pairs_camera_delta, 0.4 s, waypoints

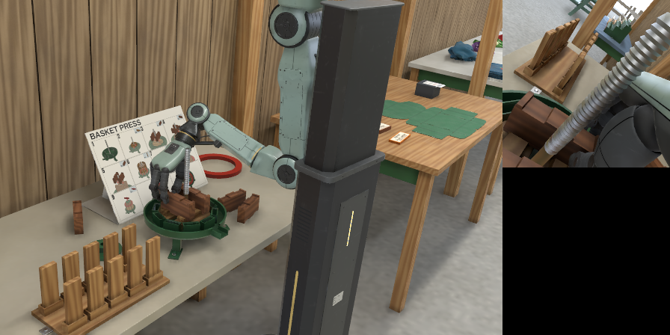R -250 85 1709, -14 95 28, -60 15 -79, 20, tips 20 34 148, 31 74 150, 8 74 149, -14 51 67. Base. Camera 930, 8 -91 -41

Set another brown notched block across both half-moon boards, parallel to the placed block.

position x=+0 y=+3 z=+1 grip=-15 thumb thumb_x=+2 thumb_y=+24 thumb_z=-8 index index_x=-2 index_y=-11 index_z=-4 middle middle_x=-1 middle_y=-11 middle_z=-4 ring ring_x=+0 ring_y=+0 ring_z=+0
